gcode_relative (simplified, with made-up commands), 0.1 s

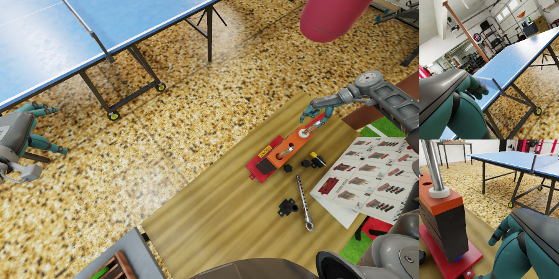R 415 -532 139, -41 29 -87, 57 82 0, 36, tips 15 12 124, 15 82 125, 7 43 74, -10 40 66. L 499 341 367, 39 -1 -92, -92 0 -39, 96, tips 15 12 123, 21 -106 124, 4 -106 125, -13 -107 122. Base. Head -15 68. Camera 215 -15 751, 36 -10 -93, -26 -97 0

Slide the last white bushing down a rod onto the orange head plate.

T1 G91 G1 X1.2 Y-5.7 Z-12.6 A0.0 B0.0 C0.0 S35.3
